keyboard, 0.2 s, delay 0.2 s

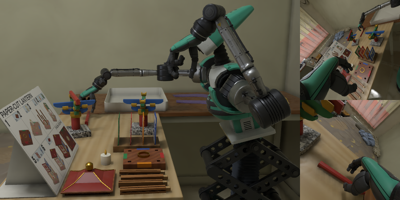R -341 443 1739, -1 100 0, -99 -1 -12, 36, tips 15 21 125, 24 72 126, 6 72 126, -10 40 66, -21 39 59. L 111 155 1103, -1 100 1, 86 1 -51, 40, tips 15 -19 125, 24 -74 125, 6 -74 125, -10 -40 66, -21 -39 60. Base. Camera 498, 0 22 98, 100 0 0

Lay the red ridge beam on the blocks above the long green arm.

L> x1
